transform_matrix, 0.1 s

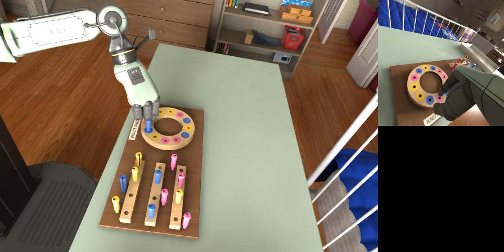R 444 92 56, 2 16 -99, 64 -76 -11, 10, tips 19 36 148, 21 77 150, 8 52 89, -14 48 80. Camera 573 -467 582, 0 71 -70, 98 13 13
matrix: 0.765 0.643 0.020 0.444 0.632 -0.758 0.161 0.092 0.119 -0.111 -0.987 0.056; gripper: 0.010; thumb: 0.019 0.036 0.148; index: 0.021 0.077 0.150; middle: 0.008 0.052 0.089; ring: -0.014 0.048 0.080

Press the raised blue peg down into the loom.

matrix: 0.768 0.641 0.001 0.444 0.630 -0.755 0.180 0.093 0.116 -0.138 -0.984 0.058; thumb: 0.019 0.035 0.148; index: 0.020 0.077 0.150; middle: 0.008 0.053 0.090
